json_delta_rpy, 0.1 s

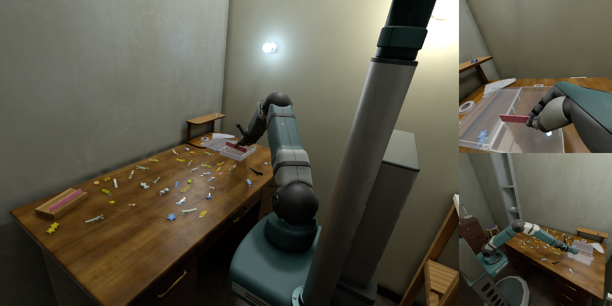R 567 -567 812, 74 -4 -67, -14 -99 -9, 0, tips 14 39 125, 17 52 126, 5 41 64. Base. Camera -67 573 1342, 47 -79 -41, -84 -54 8

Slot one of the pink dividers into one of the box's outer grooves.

{"arm": {"position": {"x": 0.2, "y": -2.7, "z": 0.9}}}
